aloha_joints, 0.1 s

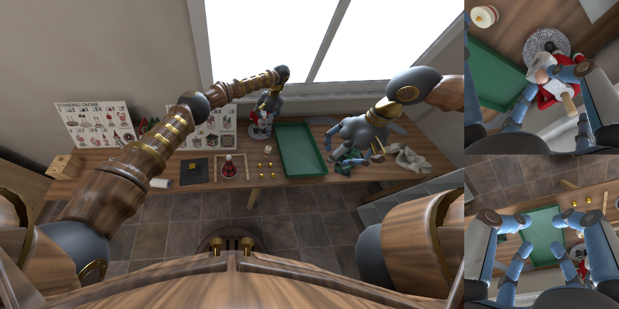R joints 91 108 -90 139 101 -76 12, 423 -405 376, 0 1 -100, 82 57 0, 54, tips 0 -36 179, 37 0 179, 0 37 179, -37 0 179. L joints -10 78 -82 50 68 -85 -29, 798 -201 216, 14 3 -99, -2 100 3, 28, tips 0 24 178, 129 0 170, -1 -23 178, -129 0 171. Torso joints 402. Base. Head 0 57. Camera 107 -5 869, 54 0 -84, 0 -100 0
[-0.173, 1.357, -1.438, 0.865, 1.179, -1.480, -0.513, 0.14, 0.000, 0.024, 0.178, 0.129, 0.000, 0.170, -0.001, -0.023, 0.178, -0.129, 0.000, 0.171, 1.595, 1.877, -1.578, 2.433, 1.769, -1.332, 0.207, 0.27, 0.000, -0.036, 0.179, 0.037, 0.000, 0.179, 0.000, 0.037, 0.179, -0.037, 0.000, 0.179, 0.402, 0.000, 0.000, 0.000, -0.001, 0.993]

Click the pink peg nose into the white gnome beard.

[-0.209, 1.376, -1.399, 0.761, 1.229, -1.514, -0.591, 0.18, 0.000, 0.026, 0.178, 0.143, 0.000, 0.160, 0.000, -0.027, 0.178, -0.138, 0.000, 0.164, 1.595, 1.876, -1.578, 2.432, 1.769, -1.332, 0.206, 0.27, 0.000, -0.036, 0.179, 0.037, 0.000, 0.179, 0.000, 0.037, 0.179, -0.037, 0.000, 0.179, 0.402, 0.000, 0.000, 0.000, -0.001, 0.993]
